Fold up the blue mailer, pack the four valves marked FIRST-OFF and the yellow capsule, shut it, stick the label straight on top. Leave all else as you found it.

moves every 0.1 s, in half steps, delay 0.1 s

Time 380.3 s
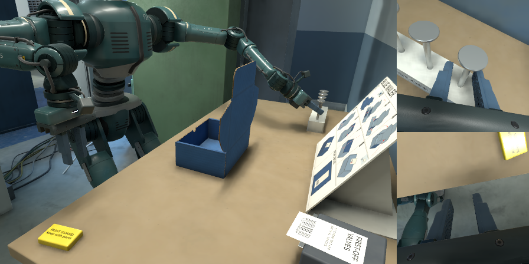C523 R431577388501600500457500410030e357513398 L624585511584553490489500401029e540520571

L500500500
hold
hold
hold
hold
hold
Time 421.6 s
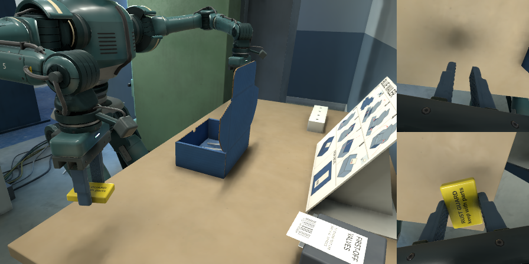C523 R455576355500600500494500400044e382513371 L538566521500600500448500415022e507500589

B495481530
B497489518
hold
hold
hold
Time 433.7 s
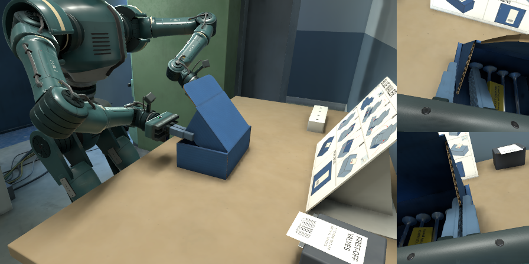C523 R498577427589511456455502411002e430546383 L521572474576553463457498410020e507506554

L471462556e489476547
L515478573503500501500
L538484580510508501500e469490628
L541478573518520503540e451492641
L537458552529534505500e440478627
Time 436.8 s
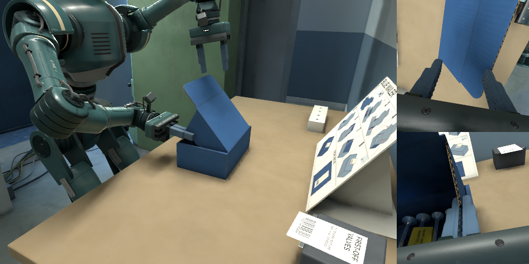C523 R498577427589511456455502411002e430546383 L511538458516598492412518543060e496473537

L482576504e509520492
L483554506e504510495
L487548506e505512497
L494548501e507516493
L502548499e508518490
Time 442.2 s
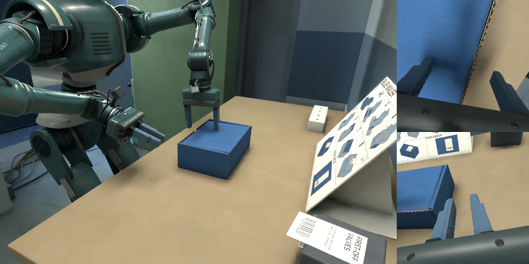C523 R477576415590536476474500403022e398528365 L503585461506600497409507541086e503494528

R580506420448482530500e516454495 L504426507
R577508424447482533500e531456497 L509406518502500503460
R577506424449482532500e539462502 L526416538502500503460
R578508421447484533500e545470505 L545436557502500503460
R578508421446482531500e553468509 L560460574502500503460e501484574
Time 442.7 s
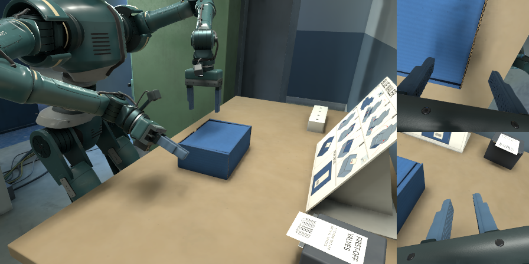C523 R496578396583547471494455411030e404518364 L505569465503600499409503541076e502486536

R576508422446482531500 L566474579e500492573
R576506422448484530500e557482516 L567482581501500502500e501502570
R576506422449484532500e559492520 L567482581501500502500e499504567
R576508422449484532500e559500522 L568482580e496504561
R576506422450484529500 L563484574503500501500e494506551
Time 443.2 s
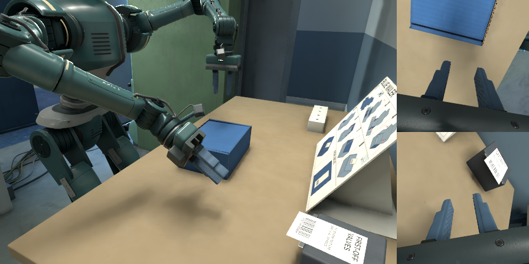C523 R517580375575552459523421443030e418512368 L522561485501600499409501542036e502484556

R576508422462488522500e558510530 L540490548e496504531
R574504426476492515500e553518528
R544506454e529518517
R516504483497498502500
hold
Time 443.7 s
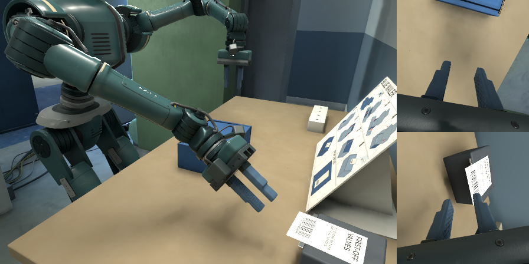C523 R535581357570552451542414470030e432515374 L530558495500600500409500542036e502485563

hold
hold
hold
hold
R497502499
hold
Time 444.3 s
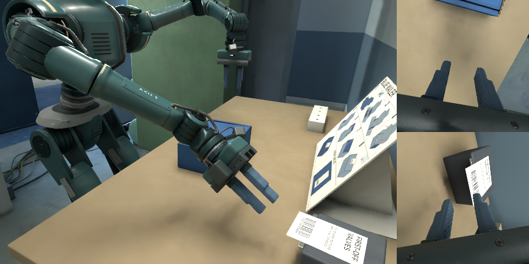C523 R535581357570552451542414470030e432515374 L530558495501600500409500542036e502485563

hold
hold
R515504491
R532510480
R541512475
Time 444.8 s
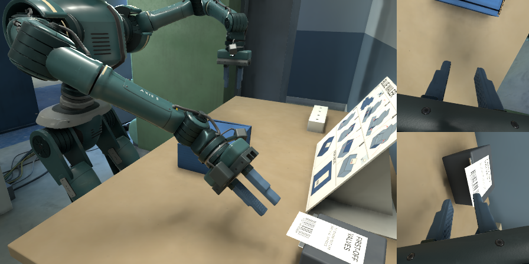C523 R537582355570551451542414470030e433516375 L530558495501600500409500542036e502485563

R540514473500502500500
R537514472
R535512476
R521506485
hold
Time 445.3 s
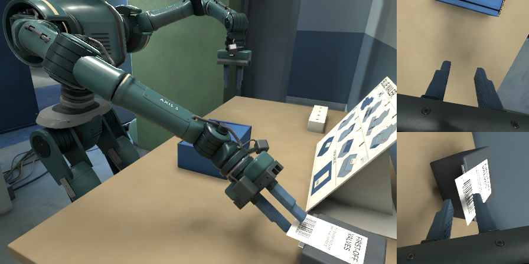C523 R547585349570551450542414470030e442521382 L530559495501600500409500542036e502485563

hold
R499500498500500500470
hold
R500500500
hold
hold
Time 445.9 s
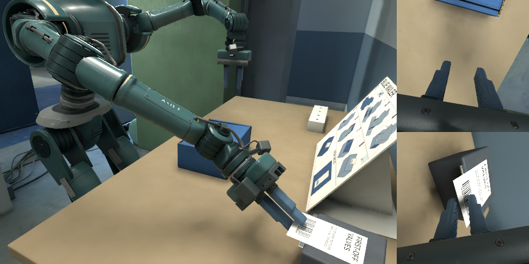C523 R547585348570552450542414470012e442521383 L530558495501600500409500542036e502485563

hold
L501502497
hold
hold
hold
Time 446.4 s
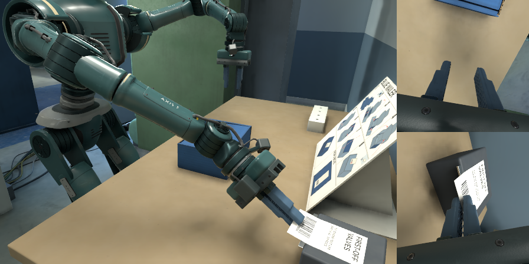C523 R547584349570550450541414471004e442521382 L530558495501600500409501542036e502485562

R497502502
R492492505
R489486509
R482482513
R479478515e486470485
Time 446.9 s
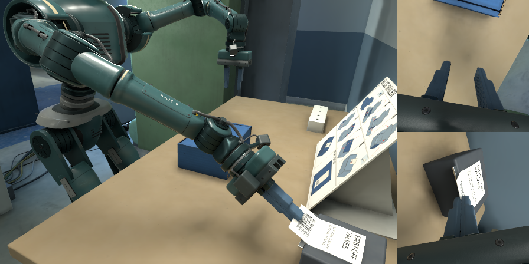C523 R546581349570551450541414470000e441519381 L530559495500600500409500542036e502485562

R484476512
R483476515
R479474515
R470468521
R461462529
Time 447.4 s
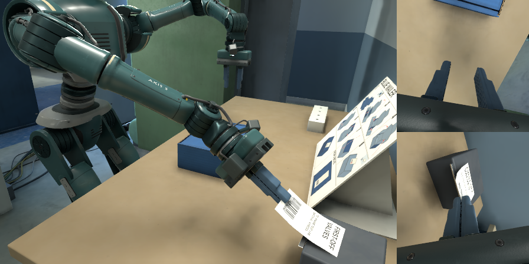C523 R540574353570552450542414470000e436512377 L530559495500600500409500542036e502485562

R457456534
R456454532
R456456532
R460458530
R477474519
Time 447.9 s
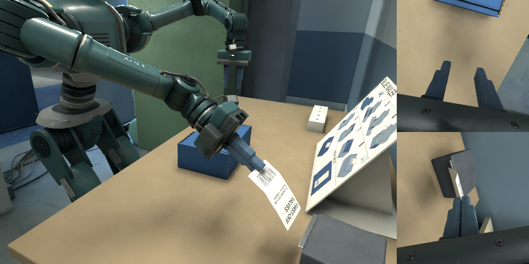C523 R529564362569552450542414470000e425505371 L530559495500600500409500542036e502485562

R493490507
R500500500
hold
R497500507499498498500e504494502
R488500545498496497500
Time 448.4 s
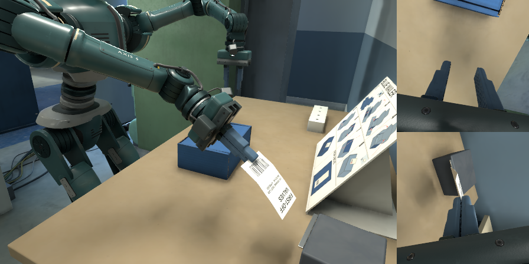C523 R526561363569552450542414470000e422504370 L530559495500600500409500542036e502485562

R479500588497492495500
R473500611496492493500
R472500614495492492500
R474500613495490492500e529506513
R474502613495490492500e540506520
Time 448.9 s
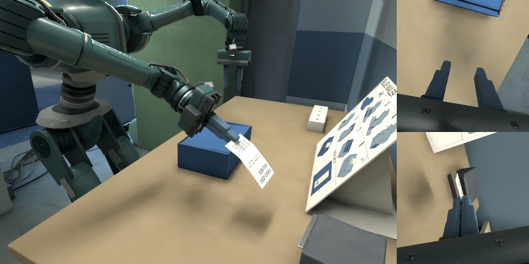C523 R520561387576546453539411476000e424505370 L530559495500600500409500542036e502485562

R472502614495490492500e544508522
R472502614497490492500e552512531
R472502614497490492500
R473500611495492492500
R471502612496492493500
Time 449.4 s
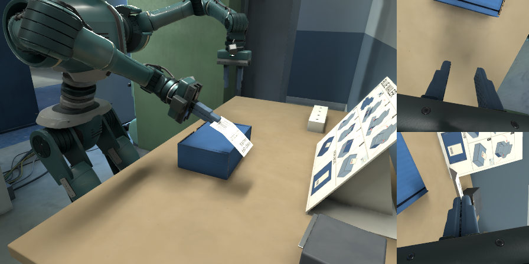C523 R513561417583538459534407483000e436507377 L530559495500600500409500542036e502485562

R474504613497494495500e573526565
R484510611e576526580
R494518605
R501514566
hold
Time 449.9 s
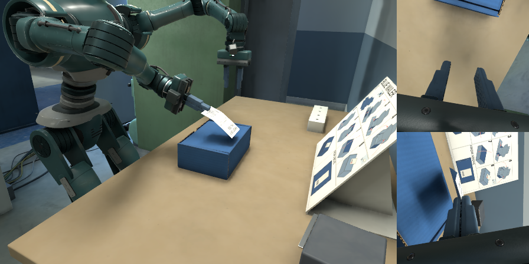C523 R508564445586534461531406486000e455515395 L530559495500600500409500542036e502485562

R500500500
hold
hold
hold
R502498499
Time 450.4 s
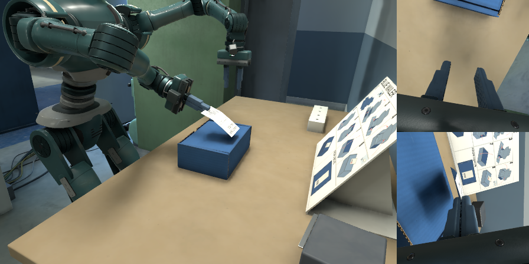C523 R508564446586534461531406486000e456516398 L530559495500600500409500542036e502485562

hold
hold
hold
R500510500
R501518502
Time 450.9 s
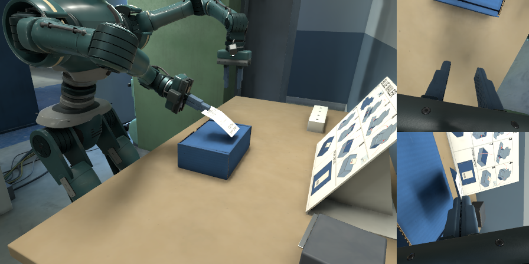C523 R509564446586534461531406486000e456516398 L530559495500600500409500542036e502485562

R499524503
R498524501
R495524503
R492524505
R490522504
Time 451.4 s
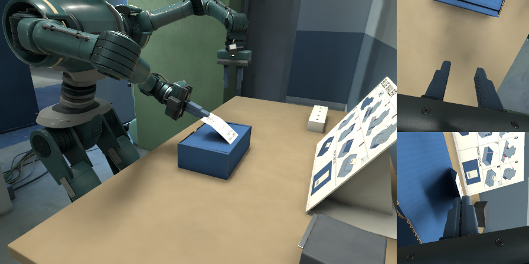C523 R508570446586534461531406486000e457520399 L530559495500600500409500542036e502485562

R490520504
R492520503
R492522503e504512510
R492526503e505512511
R493528504
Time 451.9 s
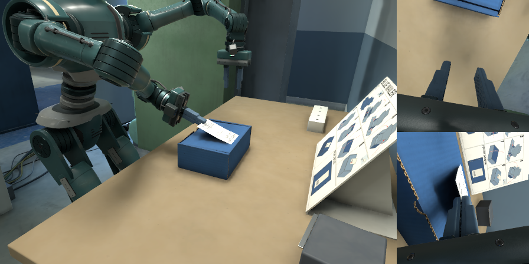C523 R506576447586534461531406486000e457524401 L530559495500600500409500542036e502485562

R495518503
hold
hold
R500502500501500502514
R500500500
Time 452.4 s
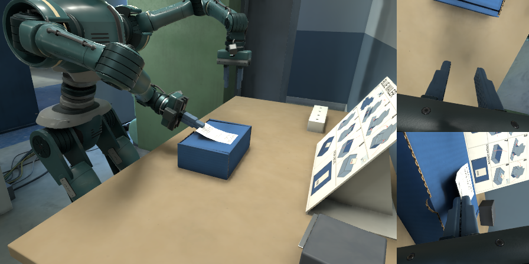C523 R505579448586534461531406486000e458526402 L530559495501600500409500542036e502485562

hold
hold
hold
R500498500
hold
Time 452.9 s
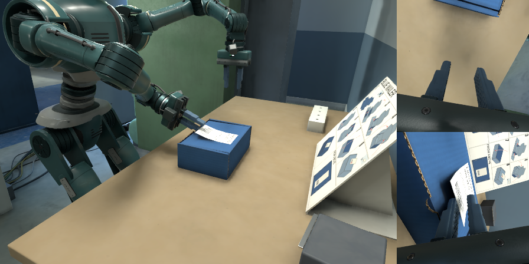C523 R505579448585535461531406485014e457526402 L530559495500600500409500542036e502485562

R500498500
R498496501
R487492506
R472490512
R466490517
R468486508 L497502492
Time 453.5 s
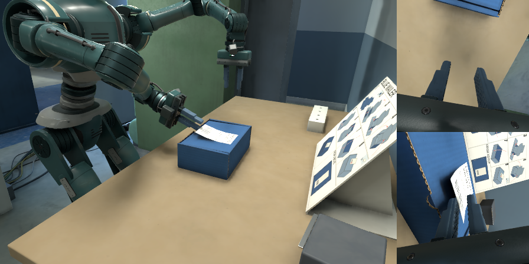C523 R502577449585535461531406485014e458526402 L530559495500600500409500542036e502485562

R479478466 L491508451
R493470417e461450430 L481514406e512506417
R500470390499500498500e441436409 L475518377e510508390
R501472388e427438409 L474520375e503514387
R502476390e407458407 L474520379e496522387
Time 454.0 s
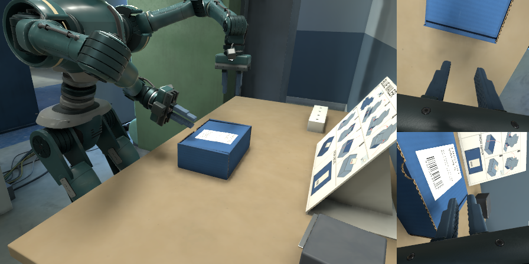C523 R498571436586534461531406485014e451518391 L527561479500600500409500542036e503486548

R505478386500500500540e383486406 L474518379e487526388
R504480385500500500540e365504415 L473518378e478532384
R502480386499500498540e366500432 L476524381e470540387
R500484387499500498534e371500451 L483554412e473552411
R497488384e376498464 L488580444e481560439
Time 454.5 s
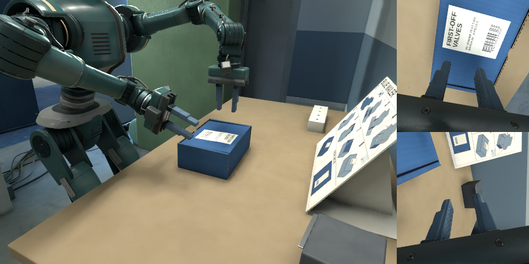C523 R498566407586534461531406485035e421514368 L520567447500600501409500542036e499494518

R490498386498500501500e386496476 L496578474e491552470
R485500389e394502488 L500556493e497532488
R481504387e398508495 L503540501
R480506388e414506502 L503528501
R479508386e428502505 L501516502
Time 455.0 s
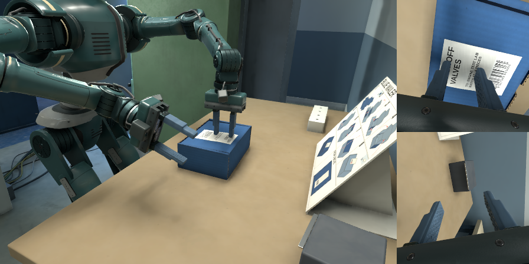C523 R496565378585534461531406486060e391514363 L518583440500600500409500542036e496506508

R481506394 L501504502500500500504
R488506435 L498484504
L492464505
R500500500 L479464511500500500496
L467484516
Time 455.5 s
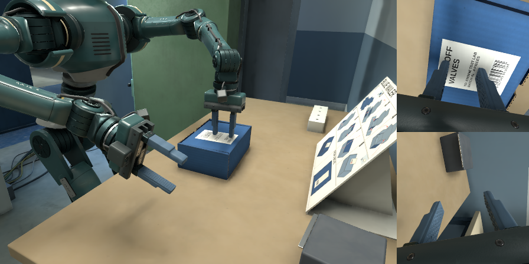C523 R492566357586534461531406486060e379514364 L518581440500600500409500542040e497504509

L478510509
L492528503
L500532500
L500526500e499512494
L500514500e497500495
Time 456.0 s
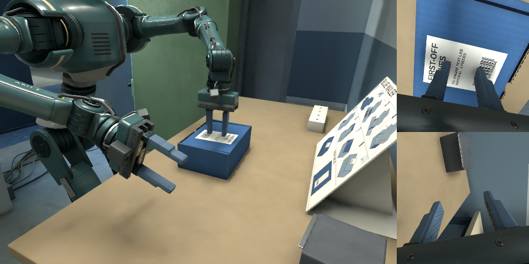C523 R492566357585534461531406486060e379514364 L513583442500600500409500542036e498503512

L498502501500500500504e499496498
L494482501
L489462505
L479464508500500500496
L469486515
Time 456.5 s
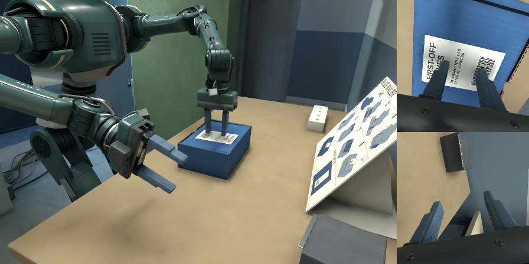C523 R492566357585534461531406486060e379514364 L512581443500600500409500542040e498501512

L477512512
L490526504
L500532500
L502526499
L500516500
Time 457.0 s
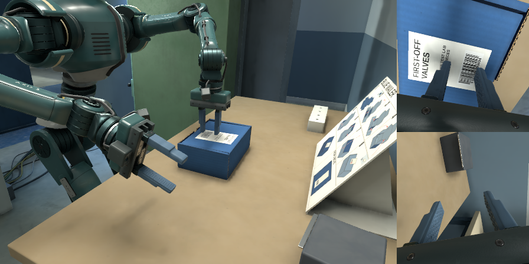C523 R492566357585534461531406486060e379514364 L508583445500600500409500542036e499501514

L500500500500500500506e497492499
L498474501
L502444503500500500529
L511412526
L523400556e510434565
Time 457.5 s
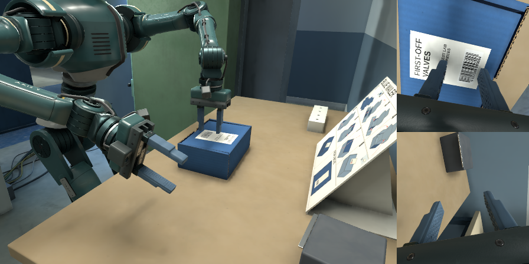C523 R492566357585534461531406486060e379514364 L508579445500600500409500542051e499498515

L539420589e515442592
L546454612e518462609
L552474625e516480617
L553480627e507486618
L554482629501500502500e500492613
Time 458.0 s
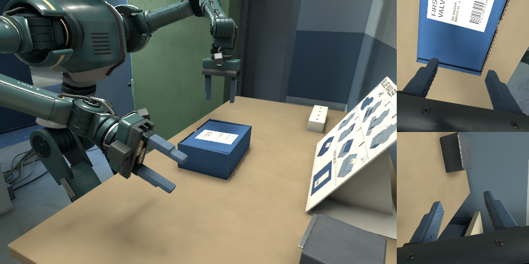C523 R492566357586534461531406486060e379514364 L518562468501600500409501542070e503486539

L553480627e492494609
L551480628e486500606
L549482620e481502594
L530490575
L511496529
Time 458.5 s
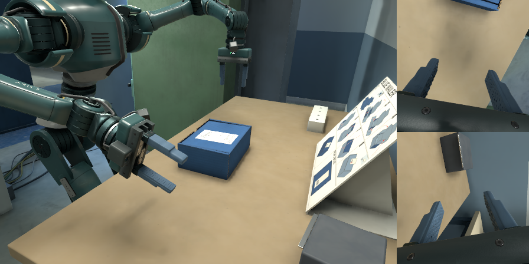C523 R492566357586534461531406486060e379514364 L532557501500600499409500542070e500485568

hold
hold
hold
hold
hold
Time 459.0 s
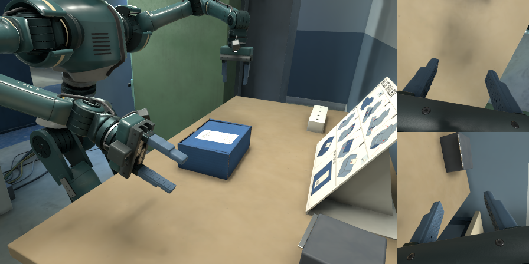C523 R492566357585534461531406486060e379514364 L533556505500600500409500542070e500485570

hold
hold
hold
hold
hold
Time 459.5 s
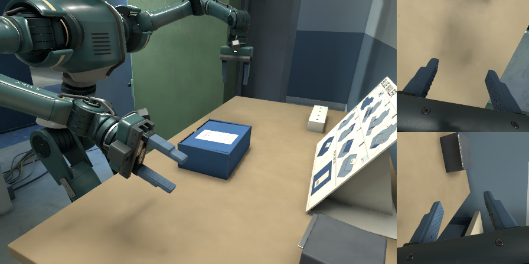C523 R492566357585534461531406486060e379514364 L533556504500600500409500542070e500485570

done
